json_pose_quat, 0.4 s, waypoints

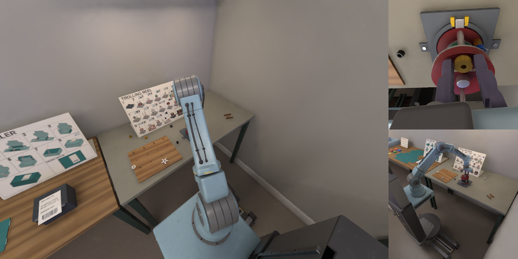R 596 -263 917, 0 0 -100, 18 -98 0, 25. Base. Camera 5 135 1511, 57 -44 -70, -61 -79 0
{"arm": {"position": [0.596, -0.263, 0.917], "rotation": [0.002, -0.996, -0.090, 0.001], "gripper": 0.025}, "base": [0.000, 0.000, 0.000]}

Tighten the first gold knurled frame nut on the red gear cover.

{"arm": {"position": [0.587, -0.269, 0.916], "rotation": [0.001, -0.851, -0.525, 0.002]}}
